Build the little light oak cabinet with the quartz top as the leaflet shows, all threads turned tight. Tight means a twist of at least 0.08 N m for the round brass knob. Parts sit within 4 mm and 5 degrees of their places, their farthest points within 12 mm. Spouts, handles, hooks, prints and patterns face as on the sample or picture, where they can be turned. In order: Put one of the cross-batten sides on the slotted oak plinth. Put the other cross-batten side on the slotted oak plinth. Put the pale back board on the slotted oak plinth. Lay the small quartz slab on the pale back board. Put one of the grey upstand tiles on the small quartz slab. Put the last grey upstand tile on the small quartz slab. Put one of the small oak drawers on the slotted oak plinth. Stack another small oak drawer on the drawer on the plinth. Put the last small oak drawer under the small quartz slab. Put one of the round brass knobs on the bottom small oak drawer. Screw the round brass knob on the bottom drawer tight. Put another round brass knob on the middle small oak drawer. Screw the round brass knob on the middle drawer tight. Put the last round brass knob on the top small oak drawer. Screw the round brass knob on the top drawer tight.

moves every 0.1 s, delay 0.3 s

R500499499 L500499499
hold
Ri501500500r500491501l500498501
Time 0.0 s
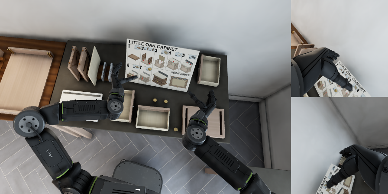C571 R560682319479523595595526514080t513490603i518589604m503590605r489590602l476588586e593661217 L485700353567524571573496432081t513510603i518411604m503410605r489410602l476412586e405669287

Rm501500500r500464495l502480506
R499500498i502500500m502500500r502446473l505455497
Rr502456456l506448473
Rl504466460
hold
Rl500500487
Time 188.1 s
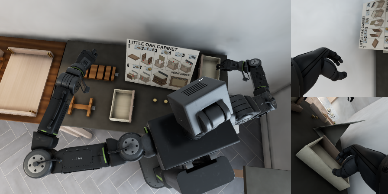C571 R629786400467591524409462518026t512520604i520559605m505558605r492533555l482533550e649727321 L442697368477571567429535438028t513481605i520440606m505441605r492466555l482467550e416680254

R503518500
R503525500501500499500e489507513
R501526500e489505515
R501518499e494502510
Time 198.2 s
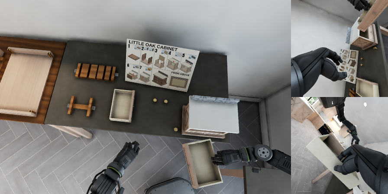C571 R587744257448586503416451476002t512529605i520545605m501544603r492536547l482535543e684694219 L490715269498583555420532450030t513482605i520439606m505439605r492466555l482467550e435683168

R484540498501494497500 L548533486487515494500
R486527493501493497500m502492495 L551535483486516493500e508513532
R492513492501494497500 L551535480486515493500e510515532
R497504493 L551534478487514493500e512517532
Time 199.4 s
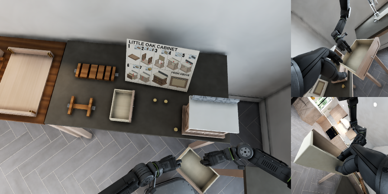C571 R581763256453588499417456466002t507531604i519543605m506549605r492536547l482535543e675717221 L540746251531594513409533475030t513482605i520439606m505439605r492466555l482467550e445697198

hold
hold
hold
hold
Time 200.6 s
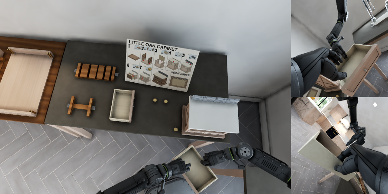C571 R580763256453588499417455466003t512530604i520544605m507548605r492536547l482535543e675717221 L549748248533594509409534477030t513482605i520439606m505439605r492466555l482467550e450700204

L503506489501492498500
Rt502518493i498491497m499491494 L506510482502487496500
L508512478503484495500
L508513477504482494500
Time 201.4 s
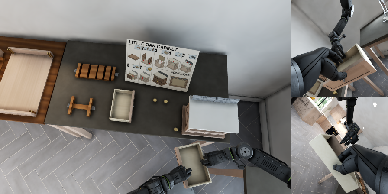C571 R580763256453588499417455466003t516530605i520546606m505544603r492536547l482535543e675717221 L552753241536591519418541460030t513482605i520439606m505439605r492466555l482467550e449712195

Rt500518493 L504524502
L502516501
hold
Rt499518493
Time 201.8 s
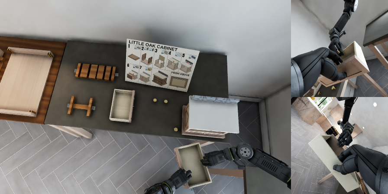C571 R580763256453588499417456466003t515530605i520546606m503544603r492536547l482535543e675717221 L553760239536590524423543453030t513482605i520439606m505439605r492466555l482467550e452724185

L500500498
hold
L500500499500501500500
L499498502499503501500
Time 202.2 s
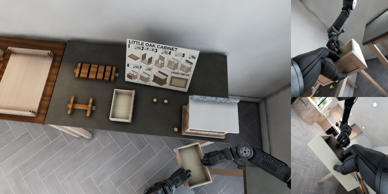C571 R580763256453588499417456466003t514530605i519545606m503545603r492536547l482535543e675717221 L554764239536590524423543453030t513482605i520439606m505439605r492466555l482467550e454726185

L498495506498507502500
L496492510498511503500
L495491513497514504500
Rt500518493i499493497 L495492515496516504500e498432558
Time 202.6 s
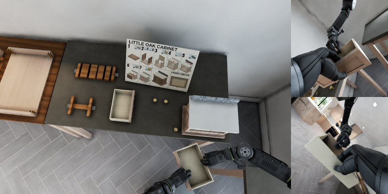C571 R580763256453588499417456466003t513530605i519545606m503545604r492536547l482535543e675717221 L554763240536590523422543455030t513482605i520439606m505439605r492466555l482467550e454726186

L496494515496516504500e509414568
L499496514497514503500
L494498512498510504500e539404564
L492499509499506504500e534430542
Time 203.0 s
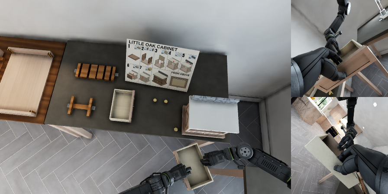C571 R580763256453588499417456466003t512530604i520545605m503545604r492536547l482535543e675717221 L553761244536592513414538467030t513482605i520439606m505439605r492466555l482467550e452711200

Le521459521
hold
hold
hold
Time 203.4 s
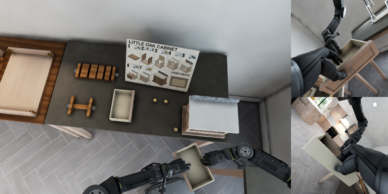C571 R581763256453588499417455466003t511530604i520545605m503546604r492536547l482535543e675717221 L551761248534594508409534477030t513482605i520439606m505439605r492466555l482467550e461681221

L500499498
hold
L508500493501498498500t500494500i500506500m500505500
L507502488503494496500e464575455
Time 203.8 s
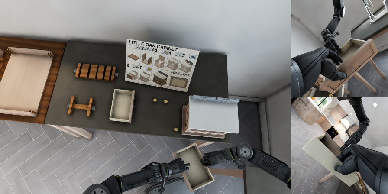C571 R580763256453588499417456466003t511530604i520545605m503546604r492536547l482535543e674717221 L550761248533594507409534477030t513482605i520439606m505439605r492466555l482467550e463678222

L503504484505489496500t500494500i500506500m500505500e461602432
L495505486506487497500t500499500i500506500m500505500e474589432
L494506489505488498500t500500499i500506500m500505500e489561448
L498505494504492498500i500506500m500505500
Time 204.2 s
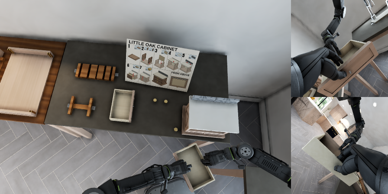C571 R581763256453588499417455466003t511530604i520544605m503546604r492536547l482535543e675716221 L553761247535593508410535476024t513480605i520444606m505443605r492466555l482467550e458688218

Li500507500m500505500
R501499500 Li500502499m500505500
Lm500505500
L499499498m500506500
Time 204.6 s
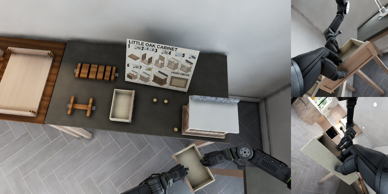C571 R580763255453588499417456466003t511530604i520544605m503547604r492536547l482535543e675717221 L552763243535592519415540466017t513479604i520450606m505449605r492466555l482467550e451712198

Lt500496500i499506499m500502499
L499499498500500500500t501491498i499508498m500503497r500500499l500500499
Lt501487497i499510498m499505496r500500497l500500498
Lt501488496i498510496m499506496l501500498
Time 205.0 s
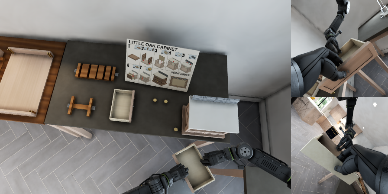C571 R580763256453588499417455466004t510530604i520545605m503547604r492536547l482535543e675717221 L552763243536591520415541466015t512479604i520451605m505453607r492466555l482467550e451714197

R501499499500500500500t502516495 Lt501489497i498510497m500507497l501500498
R500499499t501507498i499497499m501495498 Lr500500498l501499498
Rt500499500i500501500m500501500 Li498510496r500500498l500500498
Rt500499500 Lt501489497m499506497r500500498l500500498
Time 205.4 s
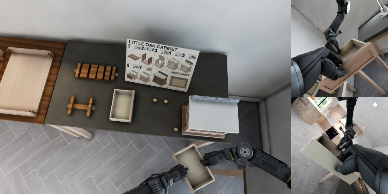C571 R580763256453588499417455466003t510530604i520545605m503547604r492536547l482535543e675717221 L552763243536591519415540466008t513474603i521453606m505453605r492466553l482467548e451714197

Rt500498500i500501500m499501500
Rt500497500i500501500m499501499 L500499498r500500498l500500498
Rt500496500i500503499m499503499
Rt501491500i500512499m501510500r500500501l500499503
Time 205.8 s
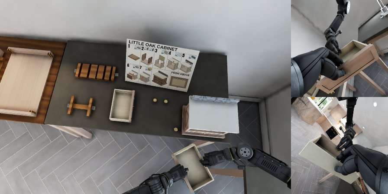C571 R580763256453588499417456466007t510529604i520547606m503550605r492536547l482535543e675717221 L552763243536591519415540466008t513475604i521454606m506454605r492466550l482467546e451714197

Rt502491500i500513500m502510501r500498505 Li498508497r500499499l500499499
Rr500499504l501498505
Rm502502500l500499502
Rt501499500r500500502l501498503
